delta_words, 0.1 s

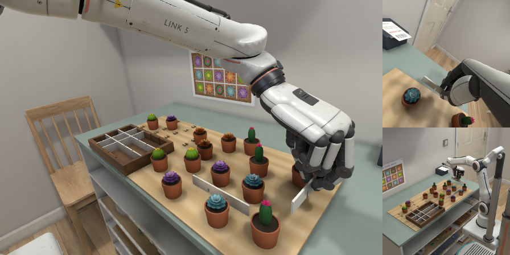R 215 277 351, 5 100 -5, 69 -7 -72, 0, tips 21 56 177, 33 77 178, 9 76 178, -14 60 80, -31 60 72. Base. Camera 375, -4 39 92, 99 10 0

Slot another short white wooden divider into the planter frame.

R left 32 up 33 away 22 tipaway 0 open 1t501515495i498494498m499493497r500500500l501499500 B500500500
